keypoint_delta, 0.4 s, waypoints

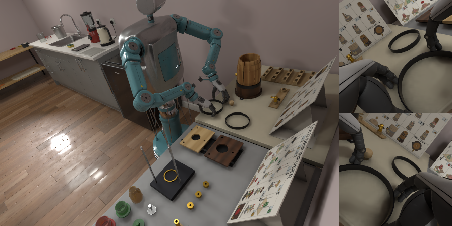R 78 797 996, 11 98 16, 81 0 -59, 60, tips 13 10 124, 22 86 125, 4 84 125. L 172 797 1104, -14 98 -13, -69 0 72, 60, tips 17 -9 124, 23 -84 126, 4 -85 125. Base. Camera 1575, -13 60 79, 98 21 0

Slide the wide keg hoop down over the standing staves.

R509471504515500494490500512t511505500i498488501m500500500 L498471490508499486488499507t494495500i494501498 B500500500
